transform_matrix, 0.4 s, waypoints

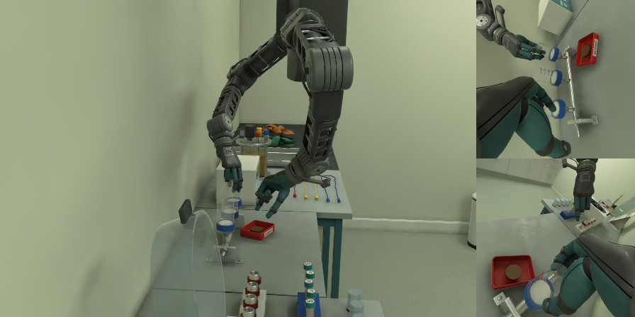R 260 22 165, -1 -1 -100, -42 91 0, 47, tips 13 14 124, 23 76 125, 6 76 125, -10 40 64. L 139 291 176, 49 29 -82, -50 86 0, 37, tips 15 -11 125, 15 -82 126, 6 -44 74, -10 -40 66. Base. Camera 61 1831 718, 10 -97 -24, -99 -10 1
right matrix: -0.909 -0.416 -0.007 0.260 -0.416 0.909 -0.006 0.022 0.009 -0.002 -1.000 0.165; gripper: 0.047; thumb: 0.013 0.014 0.124; index: 0.023 0.076 0.125; middle: 0.006 0.076 0.125; ring: -0.010 0.040 0.064
left matrix: -0.713 -0.503 0.488 0.139 -0.413 0.865 0.286 0.291 -0.566 0.003 -0.824 0.176; gripper: 0.037; thumb: 0.015 -0.011 0.125; index: 0.015 -0.082 0.126; middle: 0.006 -0.044 0.074; ring: -0.010 -0.040 0.066
base: 0.000 0.000 0.000

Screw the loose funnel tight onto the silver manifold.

right matrix: -0.961 0.278 -0.010 0.258 0.278 0.961 -0.005 0.022 0.008 -0.007 -1.000 0.166; gripper: 0.032; thumb: 0.018 0.047 0.116; index: 0.022 0.058 0.122; middle: 0.006 0.059 0.119; ring: -0.010 0.040 0.059
left matrix: -0.717 -0.506 0.480 0.138 -0.423 0.863 0.278 0.291 -0.554 -0.003 -0.832 0.176; index: 0.015 -0.083 0.126; ring: -0.010 -0.040 0.065
